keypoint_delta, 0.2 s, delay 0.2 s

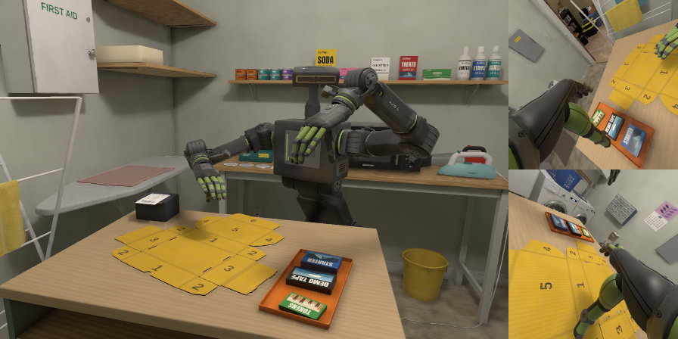R -121 340 1047, 14 94 -31, 38 -34 -86, 96, tips 15 -36 106, 21 130 107, 4 130 108, -13 131 104, -30 123 86. L 148 152 824, -8 100 -4, 87 9 49, 96, tips 15 12 123, 21 -106 124, 4 -106 125, -13 -107 122, -28 -104 102. Base. Camera 445, 0 21 98, 100 -1 0

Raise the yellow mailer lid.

R500500500t500500500i500500500m500500500r500499500l499502497 L423592486467512468451473527 B500500500
